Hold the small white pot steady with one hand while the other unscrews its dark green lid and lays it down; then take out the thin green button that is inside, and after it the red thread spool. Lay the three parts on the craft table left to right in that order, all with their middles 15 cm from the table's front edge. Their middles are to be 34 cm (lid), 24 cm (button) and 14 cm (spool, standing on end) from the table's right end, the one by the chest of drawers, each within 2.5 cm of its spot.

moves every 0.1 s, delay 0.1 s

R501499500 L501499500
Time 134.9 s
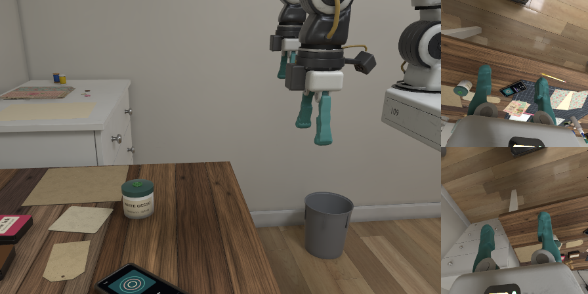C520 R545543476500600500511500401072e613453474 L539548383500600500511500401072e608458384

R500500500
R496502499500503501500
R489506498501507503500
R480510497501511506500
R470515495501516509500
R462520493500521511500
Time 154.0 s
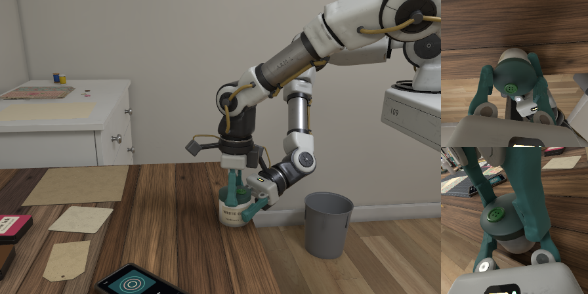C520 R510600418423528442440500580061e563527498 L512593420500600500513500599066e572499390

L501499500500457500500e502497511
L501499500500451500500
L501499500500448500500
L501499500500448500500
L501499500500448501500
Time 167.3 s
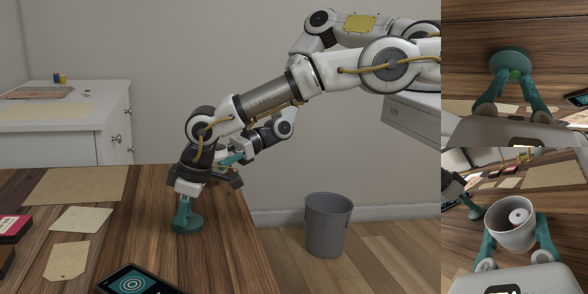C520 R499590461416527454452500588061e576513519 L485601411478597504480500402019e570522399

L503490500
hold
hold
hold
L501498505501501502500
L500498514502504505500
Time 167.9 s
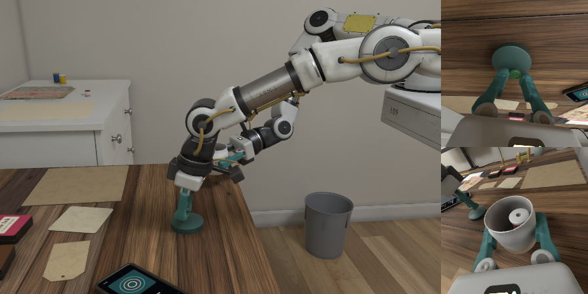C520 R499590461416527454452500588061e576513519 L485599412477597504480500402019e570519399

L499498528502507510500
L498498540503509513500
L498501548503509512500
L498506549502507508500
L499511539501503504500
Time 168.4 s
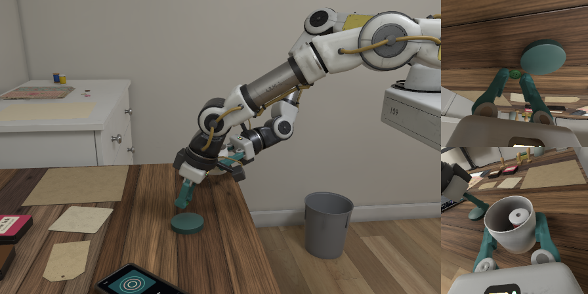C520 R499590461416527454452500588061e576513519 L484599429463592512469500405019e572517407

L500512525501501502500
L500510511
L501509504501500500509
hold
hold
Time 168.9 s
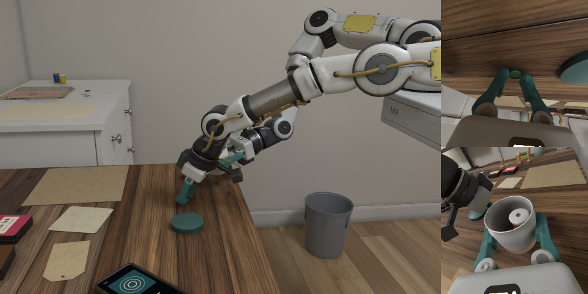C520 R499590461416527454452500588061e576513519 L484605438462591513467500406019e573529408

hold
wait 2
L502499499
hold
hold
L504493497
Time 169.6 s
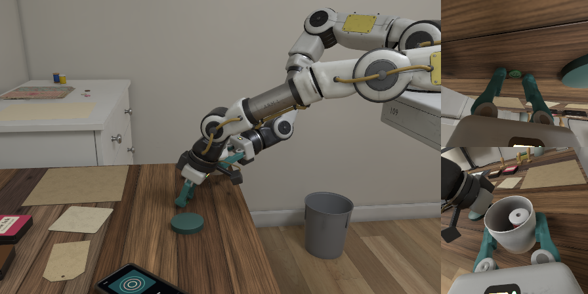C520 R499590461416527454452500588061e576513519 L484605438462591514467500406028e573529408

R501498499 L507485495500500501500
R499493499504498503500 L511471492501501503500
R497486498508496507500 L516460490503501506472
R495478497513494511500 L520453489507502514500
R493471495516492514500 L522452490510503521500
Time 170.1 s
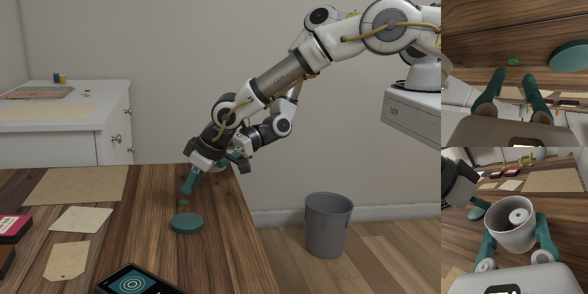C520 R498586461416525452448488585061e575510518 L489591435454587518466501406026e575501407

R491467494519491517500 L521456493513505528500
R491466494520490518500 L519460497514506531500
R491466495520490518500 L516462500515506533500
R491465495520490517500 L515462501516506534500
R491466496520490518500 L515462501517507535500
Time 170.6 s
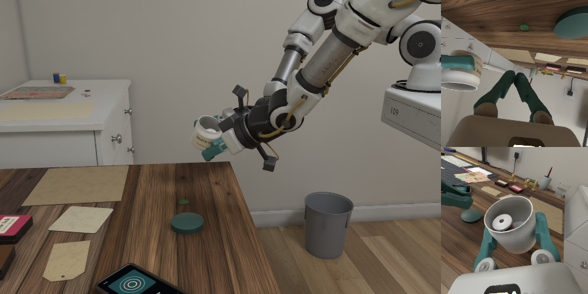C520 R493570459418519446445447565061e575497513 L498572433421548539456503410000e577488379

R491466495520490518500 L516463501518507535500
R493468493520492519500 L516465502519507535500
R496470491519494519500 L514467502519506534500
R499472489519495520500 L509470504519506533500
R500472487519496521500 L505473506520505533500
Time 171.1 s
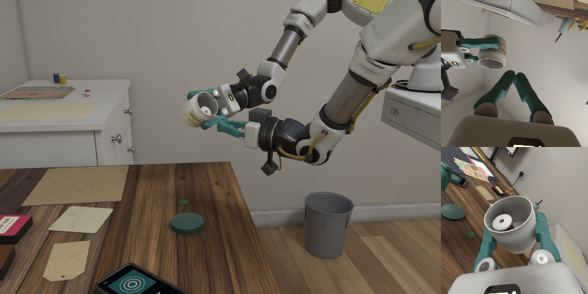C520 R490555455420513441461414533061e577487508 L504556435417486553446502416000e574499368

R502474486518498522500 L501477509520505533500
R504477485517499522500 L498479509521505532500
R504480487514500519500 L497483509519505528500
R504484489511500516500 L498487508516504524500
R503490494507500510500 L499493505510503515500
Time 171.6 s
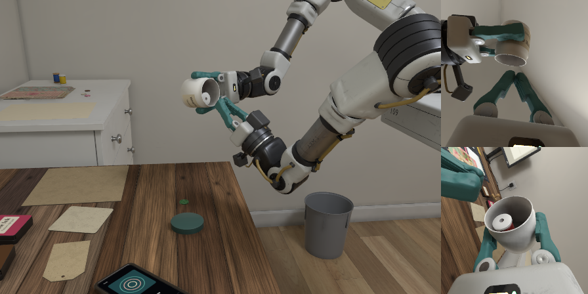C520 R490544449419503442491401507061e577482502 L503546439440434546439500421000e569521377

L500497502505501507500
hold
R501499499
hold
L501499499
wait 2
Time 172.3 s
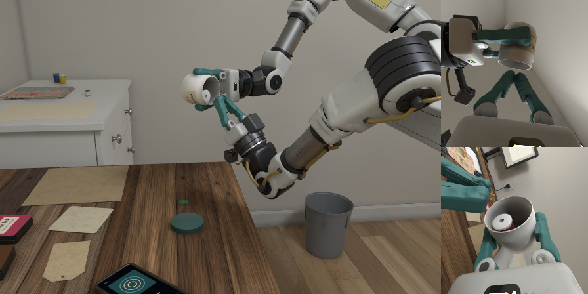C520 R491544448419501441495400504061e577482502 L503546440445429543438500421000e569524379

hold
R502496498503500504500 L501499499
R503493498507500509500
R504491497510500512500
R504491497510500514500 L501499499
R504491497510500514500
R505491497510500514500
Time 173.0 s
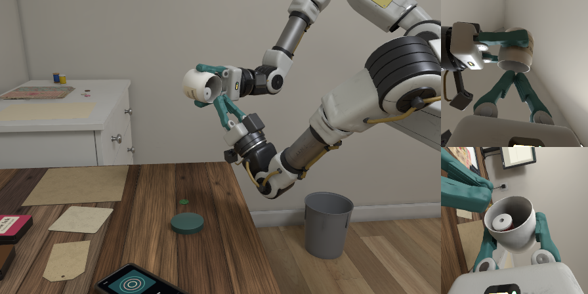C520 R492541447419496441511401491061e577481500 L503546440445429543438500421000e569524379

R505491496511500514500
R505491496511500514500
R505492496510500513500
R505493497508500512500
R504495498505500508500
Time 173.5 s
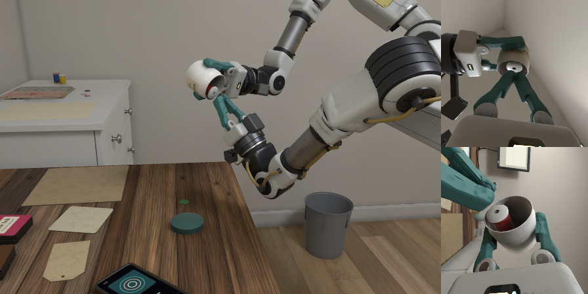C520 R493537446421489440533409474061e577479498 L503546440445429543438500421000e569524379

R502498499501500502500
R499502501495500494500
R497506502490500487500
R495509504487500482500
R495510504485500480500
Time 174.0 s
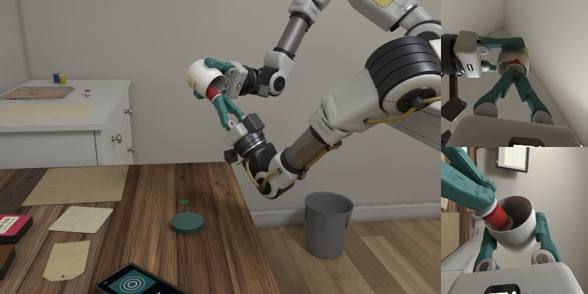C520 R493538446420490440527406479061e577480499 L503546440445429543438500421000e569524379

R495511505484500479500
R496511504484500478500 L501499499500500500538
R497510503485500480500
R497509502487500483500
R499506502492500489500
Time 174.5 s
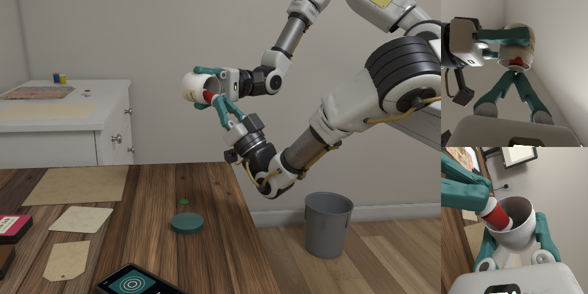C520 R490544449419502442493400506061e577482502 L503546440445429544438500421011e569524379

hold
hold
R501498499
hold
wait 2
L499498502
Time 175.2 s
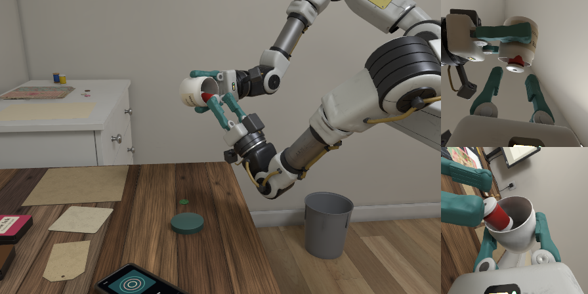C520 R490545449419505441486402511061e577482502 L503546440445429544438500421038e569524379

L497498504
L496499506
L496499506
hold
L500499501500500500462
